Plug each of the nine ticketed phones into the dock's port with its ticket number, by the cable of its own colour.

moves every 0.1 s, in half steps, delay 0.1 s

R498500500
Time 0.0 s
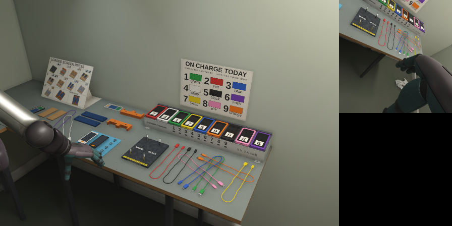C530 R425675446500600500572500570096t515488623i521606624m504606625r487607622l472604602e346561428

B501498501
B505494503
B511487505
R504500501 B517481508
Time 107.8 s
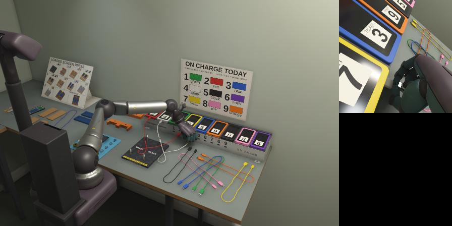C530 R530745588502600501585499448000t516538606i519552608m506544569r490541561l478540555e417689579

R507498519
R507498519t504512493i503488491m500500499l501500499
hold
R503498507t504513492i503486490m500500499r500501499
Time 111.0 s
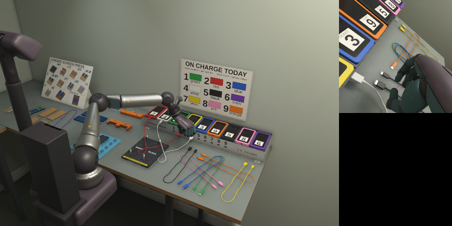C530 R523727576500600500588500452006t518532607i518562608m507543574r490540566l479539559e409676576

R484466467e483478491
hold
hold
hold
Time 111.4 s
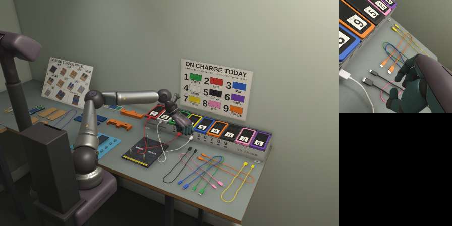C530 R521723572500600500588500452006t518532607i518562608m507543574r490540566l479539559e407673575

hold
B500496500
B500485500
B500470500
B500456499
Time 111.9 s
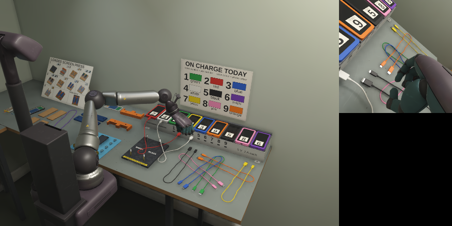C530 R523722571501600500588499452006t518532607i518562608m507543574r490540566l479539559e412673572

B500446499
B500441499
B500443499
B500450499
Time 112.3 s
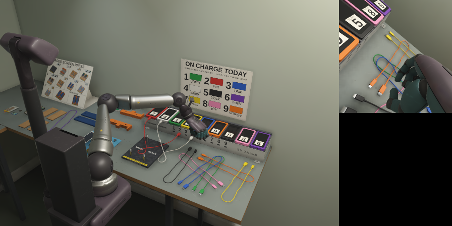C530 R545723558500600500587500451006t518532607i518562608m507543574r490540566l479539559e433673561

B500462499
R496498499 B500476500
hold
hold
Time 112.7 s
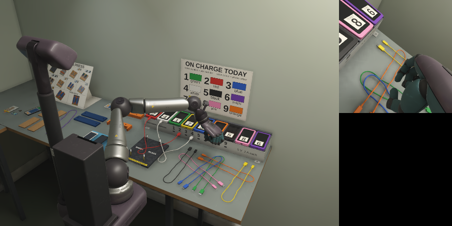C530 R558723551500600500587500451006t518532607i518562608m507543574r490540566l479539559e443673555

hold
hold
hold
hold
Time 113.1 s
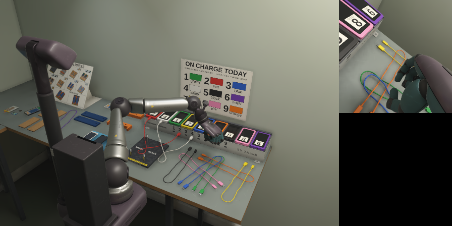C530 R556723552500600500587500451006t518532607i518562608m507543574r490540566l479539559e443673555

hold
R496500497500482500500
R494500497500464500500
R490498498500444500500
